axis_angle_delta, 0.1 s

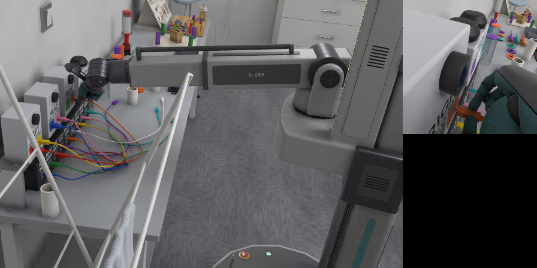R 832 71 152, 47 9 -88, 20 -98 1, 0, tips 15 37 104, 20 57 102, 7 32 70, -8 29 63, -17 31 56. Base. Camera 51 1366 874, 22 -85 -48, -95 -30 10

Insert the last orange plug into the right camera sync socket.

position: 0.2 0.1 0.0; rotation: -0.04 0.41 0.91 0.1; thumb: 0.4 1.6 -1.2; index: 0.3 -1.6 -1.1; middle: 0.0 0.0 0.0; ring: 0.0 0.0 -0.1; little: 0.1 0.0 0.1
base: 0.0 0.0 0.0
